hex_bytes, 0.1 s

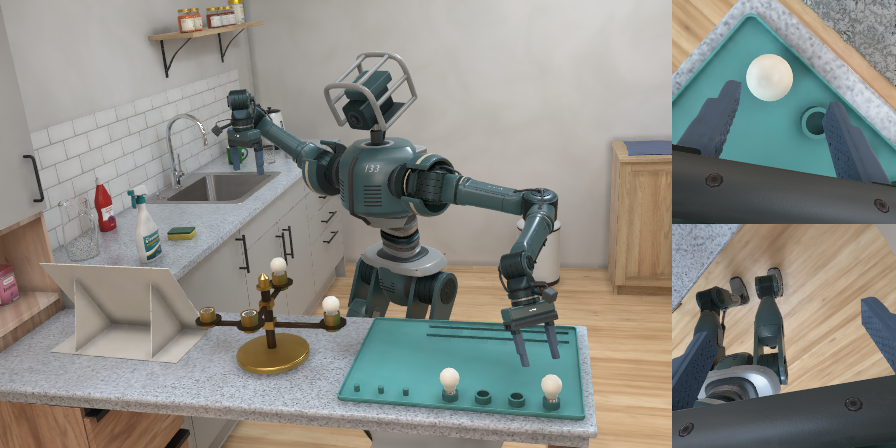R -311 483 2051, 0 100 0, -69 0 72, 110. L 384 802 1356, 14 90 -41, -97 4 -25, 63. Base. Camera 920, -3 32 95, 100 9 0

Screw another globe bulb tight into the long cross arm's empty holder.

80080080080080080000083F7C88267FF8077A66C9800800800
